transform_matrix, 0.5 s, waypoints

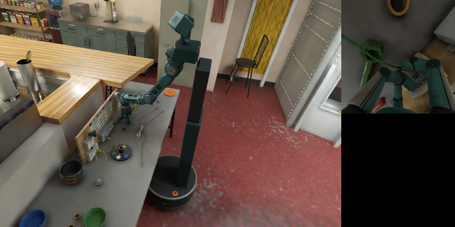R 520 -75 34, 39 0 -92, 92 2 39, 24, tips 0 29 106, 13 8 137, -13 8 137. Base. Camera -126 1289 1269, 12 -78 -61, -97 -21 8
matrix: -0.020 0.921 0.388 0.520 1.000 0.022 -0.001 -0.075 -0.010 0.388 -0.922 0.034; gripper: 0.024; thumb: 0.000 0.029 0.106; index: 0.013 0.008 0.137; middle: -0.013 0.008 0.137
base: 0.000 0.000 0.000

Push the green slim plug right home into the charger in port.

matrix: -0.020 0.921 0.388 0.522 1.000 0.022 -0.001 -0.076 -0.010 0.388 -0.922 0.035; gripper: 0.009; thumb: 0.000 0.029 0.105; index: 0.005 0.004 0.132; middle: -0.006 0.003 0.132
